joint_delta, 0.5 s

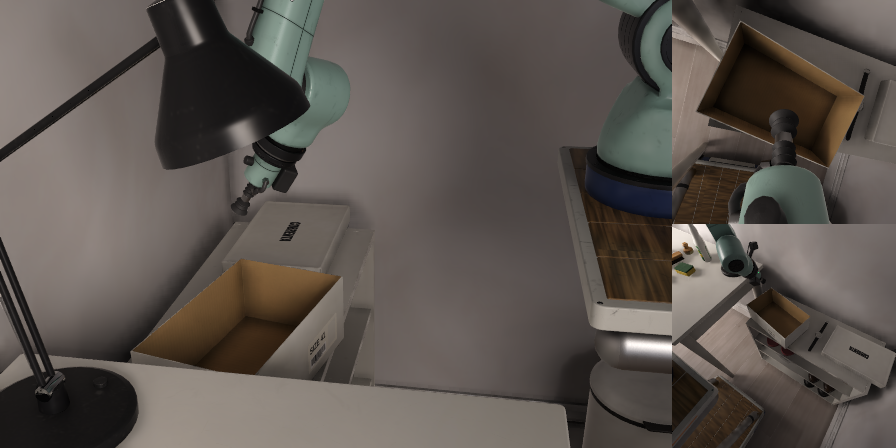R joints -2 42 9 118 43 -17 110, 791 -49 301, 53 -4 -84, 43 -84 31, 40. Camera 470 877 703, 18 -90 -40, -98 -19 -2

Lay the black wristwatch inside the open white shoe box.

R589591481435401456456500
